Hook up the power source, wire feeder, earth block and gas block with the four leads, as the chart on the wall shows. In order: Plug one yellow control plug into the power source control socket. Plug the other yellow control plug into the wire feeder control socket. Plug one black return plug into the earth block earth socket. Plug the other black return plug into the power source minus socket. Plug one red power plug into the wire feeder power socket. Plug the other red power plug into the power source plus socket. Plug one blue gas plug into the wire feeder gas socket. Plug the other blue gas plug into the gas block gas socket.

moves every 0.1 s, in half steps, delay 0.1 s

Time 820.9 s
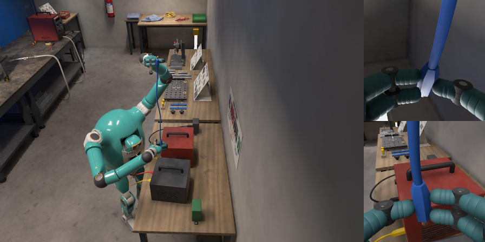C538 R460807588531531590595495469014t500482630i512513632m488513631e376807506 L463651581542471414591509542011t500517631i512489630m488490631e468724673

Rt500513492i500490494m500492495
Rt500520487i500484491m500487491
Rt500522485i500484491m500484490
Rt500523483i500484491m500482489
Rt500524483 Li500519486
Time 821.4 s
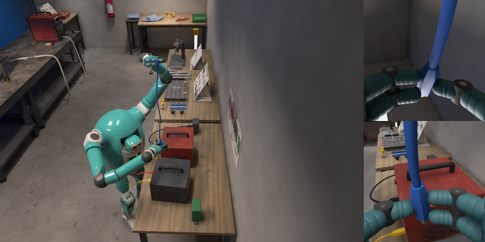C538 R460807588531531590595495469012t500482631i512510630m488512630e376807506 L463651581542471414591509542011t500517631i512489630m488490631e468724673

hold
hold
hold
B499498502
B499496505
B499493509
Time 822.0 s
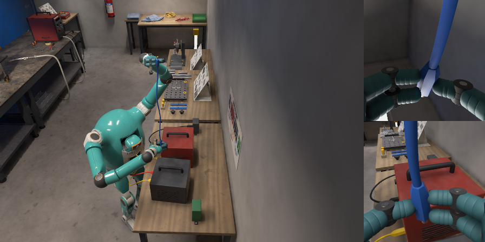C538 R460807588531531590595495469012t500483631i512510630m488512630e376807506 L464651582542471414590509542011t500517631i512489630m488490631e467724673

B498490513
B497487516
B496484519
B496481522
Rt500523481i500484492 B496478526
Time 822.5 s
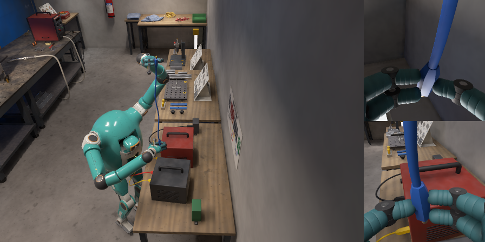C538 R457807589526531591596495474012t500483631i512510630m488512630e378807503 L461651582547471417588509546011t500517631i512489630m488490631e460724674

B496476529
B495474532
B494472534
B494470537
B494468540
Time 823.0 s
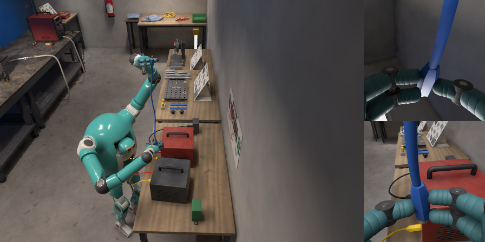C538 R450807589516531594599495485012t500483631i512510630m488512630e381807495 L455651583556471422582509556011t500517631i512489630m488490631e444724675

B494466542
Lt500478482i500518487m500514491 B494464543
B493463544
B493462545
B493461547
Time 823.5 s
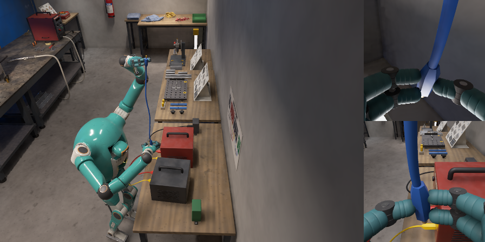C538 R441807589500531595600495501012t500483631i512510630m488512630e388807484 L447651583568471432572509568011t500517631i512489630m488490631e421724672

Ri500485493 B493461548
R502500499 B493461548
B493461547
B493461547
B493461547
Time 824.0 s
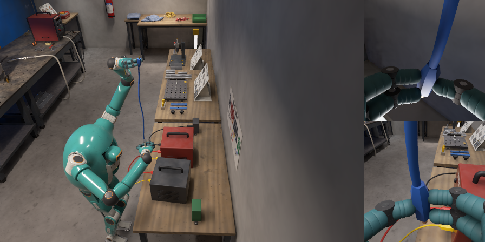C538 R431807586483531593598495519012t500483631i512511631m488512630e398807474 L437651582579471446559509581011t500517631i512489630m488490630e396724664

B493462547
B493462546
B493463544
B494464543
B494466542
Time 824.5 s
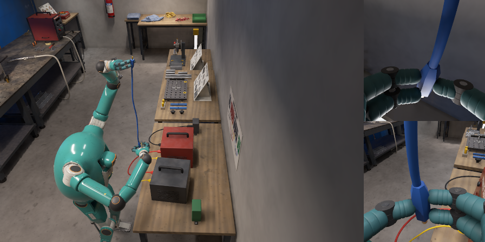C538 R421807582467531589593495536012t500483631i512511631m488512630e409807466 L429651579587471461543509590011t500517632i512489630m488490630e373724653

B494468539
Rt500523480 B494470536
B495472534
Lt500477481i500518488m500514493 B495474532
B495476530
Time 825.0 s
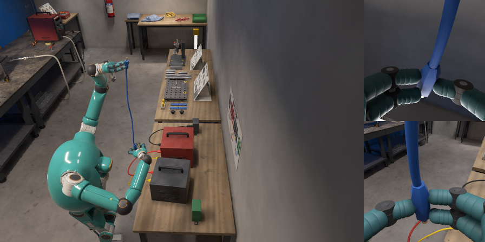C538 R414807577454531583587495550012t500483631i512511631m488512630e419807461 L422651575592471474530509595011t500517632i512489630m488490630e357724640

B495479527
B496481523
B497484519
B497487516
B498490513
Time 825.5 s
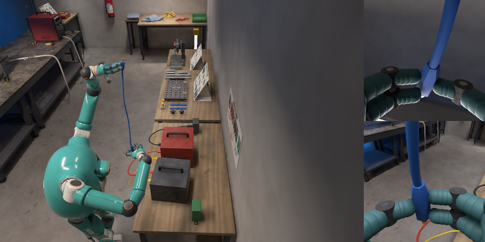C538 R410807574446531578582495558011t500483631i512511631m488512631e426807458 L418651573594471483520509597011t500517632i512489630m488490631e346724631

B499492509
B499495505
hold
hold
hold
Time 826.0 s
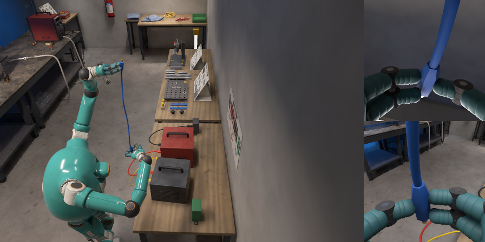C538 R409807573444531577580495560011t500483631i512511631m488512631e429807457 L417651571595471486517509598011t500517632i512489630m488490631e344724628

hold
Lt500477480i500517489
hold
Rt500523479i500486494
hold
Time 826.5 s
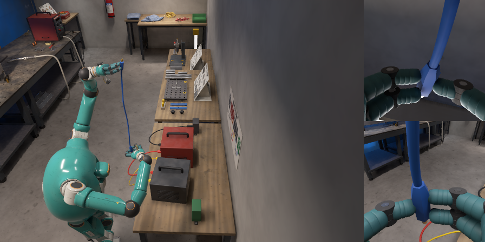C538 R409807573444531577580495560011t500483631i512511631m488512631e429807457 L417651572595471486518509598011t500517632i512489630m488489631e344724628

hold
hold
R519506487495498493500 L501528496501500506500
R540512473493494484500 L502560492502500511500
R555516462491492476500 L502584490503498515500
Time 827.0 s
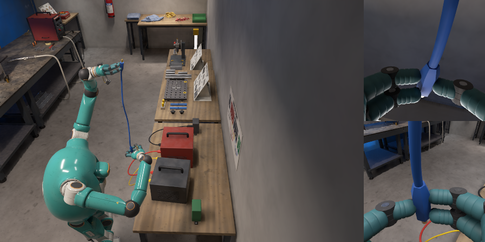C538 R411807572444533576579494561011t500483631i512511632m488512631e429807457 L417653571595472486517509598011t500517631i512489630m488489631e343724628

R564520458487492473500t500522481i500483491 L502598488502498519500
R568522455486492471500 L501604486502500521500e491516527
R566522456486490471500 L503604486502500521500e489514522
R566522454486490471500 L502602488502498519500e494514519
R566524454485492473500 L504604489504498521500e501514516
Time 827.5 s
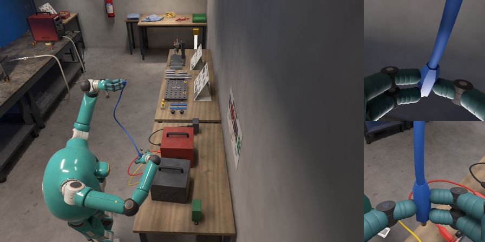C538 R428813560450555567571482568011t500484630i512512632m488512631e429800455 L417680568598488486515509598011t500517631i512489630m488489631e342729636

R566520456488492471500 L501600484504500521500e500510512
R566522456488492471500 L501602486502500521500
R566526454486492471500 L504606489502498521500
R566520454486490471500 L503602486502498519500
R558522455486490471500 L503604484504500519500e509508504
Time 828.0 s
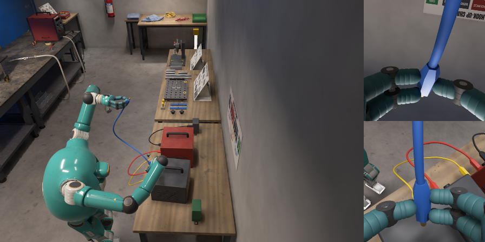C538 R446821547463575555559473576011t500484630i512512632m488512631e429794455 L418709565599507487512510599011t500517631i512489630m488489631e342733640

R548522457486492471500e496478489 L505604487504500521500e510506502
R531522455486492471500 L503602486502498521500t500477479i500517490m500514493e516506501
R513520456488492471500 L501600486502498521500e519504496
R492526458487492473500 L503606486504500521500e526508495
R480524459485490473500 L503602486502500519500e528508491
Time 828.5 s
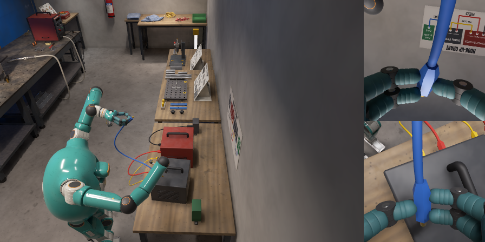C538 R458827535481589542544470584011t500484630i512512632m488512631e428790450 L419738561596525489509509599011t500517631i512488631m488489631e346734640

R476522458486490471500 L503600486502498519500e533506488
R472526458487492473500 L502604488502498521500e537508487
R474524458487492473500 L503602486502500521500e538510485
R474526456485492473500 L505604487504500521500e542512484
R474524456485490473500 L503604486504500519500
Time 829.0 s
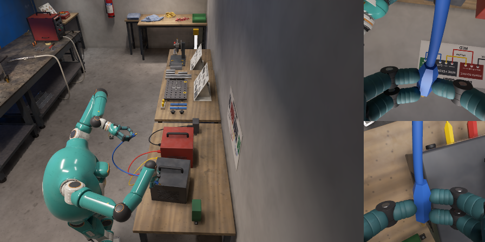C538 R452834523504596529528471591011t500484630i512512632m488512631e422787437 L419767557590543490507508599011t500516631i512488631m488489632e356737637

R474522458487490473500 L503600486502500519500
R472528458487492473500 L503604486502498521500
R476526458487492473500i500483490m500482489 L503602486502498519500
R494530458487490473500 L503602486502500519500e553530472
R518538461489492475500 L503604486502500519500i500518488m500515491e553534472
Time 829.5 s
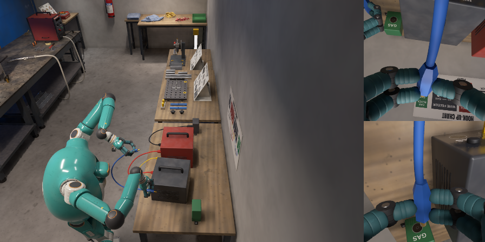C538 R445841511528594518513478597011t500484630i512512632m488512631e416786427 L420796554581559493504506600011t500516631i512488631m488489632e370743631

R550540473491494484500 L505604487502498519500e555542470
R578534485495498493500 L505600487502498519500
R587534493 L505602487502500521500
R588534497 L505602487502500521500
R590532500 L503602486502500519500
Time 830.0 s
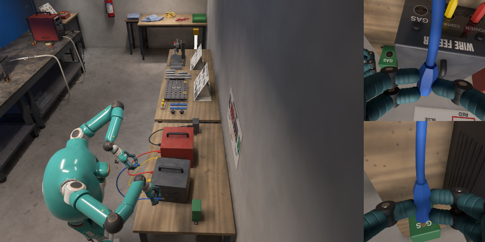C538 R460851504539591513506483598011t500484630i512512632m488512631e416791426 L421825550569573495502505600011t500516631i512488631m488489632e385756623

R590532498 L503604486502500519500e539560471
R586534497 L504602489502498519500e534558472
R584538499 L504604489502498519500e530566473
R576552499500500498500i500482489 L506604489503500515500e525570477
R566562499 L508600489502500511500e520570480
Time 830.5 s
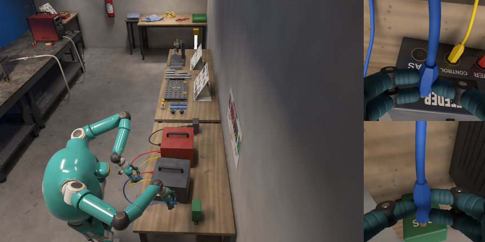C538 R484861504539591513507483598011t500484630i512512632m488512631e421798434 L422854546555584498500502600011t500516631i512488631m488489631e395773616

R541568498 L509590494500500508500e515564485
R522562500 L511572498e510552490
R512546500 L508550500
R504532501 L504536499
R502514500 L502518498
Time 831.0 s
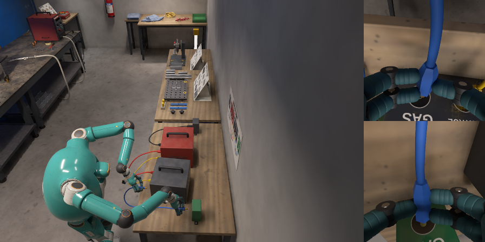C538 R495877503539591514506483598011t500484630i512512632m488512631e424807442 L425876545550587499500501600011t500516631i512488631m488489631e399789611

hold
hold
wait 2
L502500500
L504500501
hold
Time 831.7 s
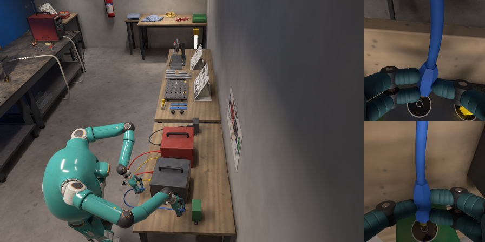C538 R495879503539591514506482598011t500484630i512512632m488512631e424808442 L425879545550587498501501600011t500516631i512488631m488489631e399791611

hold
hold
R511500496500490510500 L518500500500506498500
R520502492498482518500 L535498499500510498500
R523500497500486512500 L533498499500508498500
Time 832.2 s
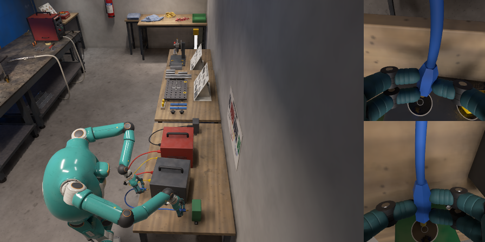C538 R497879503534593515503483599011t500484630i512512632m488512631e424808443 L428879545550586497503501600011t500516631i512488631m488489631e399791611

R520500500 L523498498
R519498498 L519500498
R516498499 L517500497
R510500500 L511500498
R504500501
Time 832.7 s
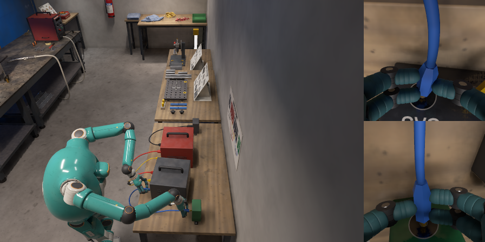C538 R502880502530594517499483599011t500484630i512512632m488512631e426809449 L434878544551586496506501600011t500516631i512488631m488489631e399790611

Rt500522482i500482488
hold
R502498500
R508498500 L508500500
R515500499 L517500497
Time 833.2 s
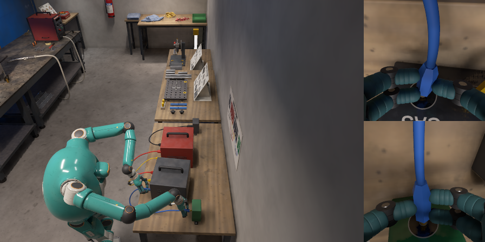C538 R502880503530594516499483599011t500484630i512512632m488512631e426809449 L434878544551586496506501600011t500516631i512488631m488489631e399790611

R520498500 L521498496
R525498499 L525498497
R527500499 L525500497
R527498499 L529498496t500478481
R525498499
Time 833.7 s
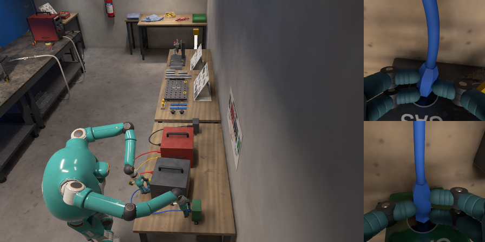C538 R506880503530594516499483599011t500484630i512512631m488512631e427810454 L437878544550586496505501600011t500516631i512488631m488489631e400790610

hold
R511498498t500521484i500481488 L513498498t500479483m500517488
R502498498 L504498499e499492496
R496498499 L498498500
R490500500e498490487 L492498500
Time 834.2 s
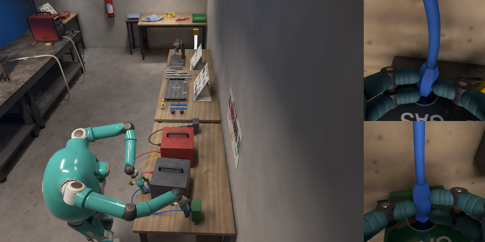C538 R506880503530594516499483599011t500483630i512512631m488511631e427810454 L438878544551586496505501600011t500517631i512488631m488489631e400790610

R490500500 L491500502
R490500500 L492500500
hold
hold
R492500500t500512493i500490495m500490495 L494500501t500488492i500510495m500509495
R494500501t500499500i500499500m500499500 Lt500500499i500501500m500501500
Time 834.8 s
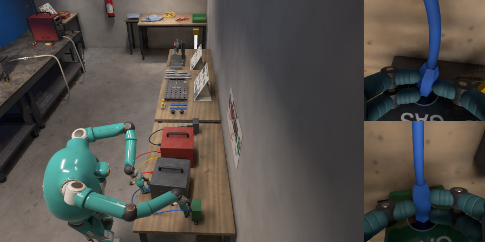C538 R506879503531594517499483599011t500483630i512512631m488511631e427809452 L438878544551586496506501600011t500517631i512488631m488489631e400790610

Rt500499500i500501500m500502500 Lt500502500i500499500m500499500
Rt500498499i500503499m500503500 L496500501t500503500i500497500m500497500
R498500500t500497499i500503499m500505500 Lt500504500i500496500m500495500
R498496498t500494499i500508499m500508500 L498496500t500506499i500492499m500491500
R493484496t500487499i500515499m500515499 L484478501t500512499i500485499m500485500
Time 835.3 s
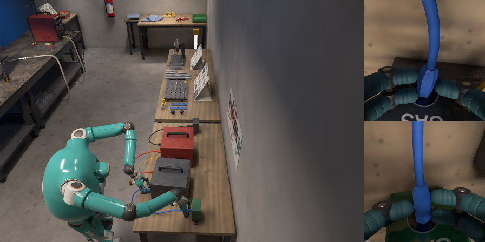C538 R505880503530594517499483599018t500479630i512515631m488515631e427809453 L437878544551586496506501600018t500521631i512485631m488486631e399790610

R485466495t500490500m500514500 L467456503t500510500m500486500
R479450494m500509500 L452440505i500491500
R476442495t500499500m500504500 L442430503
R476438497 L436426501t500500499
R480438498 L438426502e487438503
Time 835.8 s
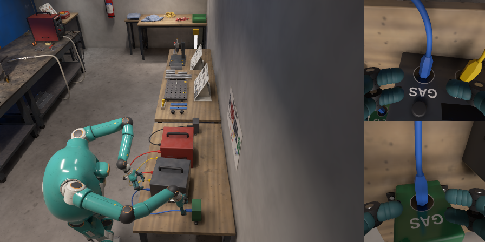C538 R500868501531594516499483599043t500469630i512529631m488529631e426803446 L425864544551586496506501600044t500532630i512471631m488471631e398781614

R484436499 L444424503
R484434499 L455420501
R485432501 L480412500
R485434501e495462493 L508408500502500500500
R487436502e495462495 L533412499
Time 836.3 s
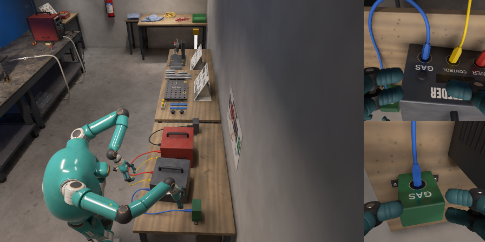C538 R496850501531594516499483599043t500469630i512529631m488530631e424795440 L415841545551586496506501600043t500531629i512471631m488471631e392764616

R487436502 L547420497
R487450502 L545436499
R494460501 L535452501
R496478501 L518472500
hold
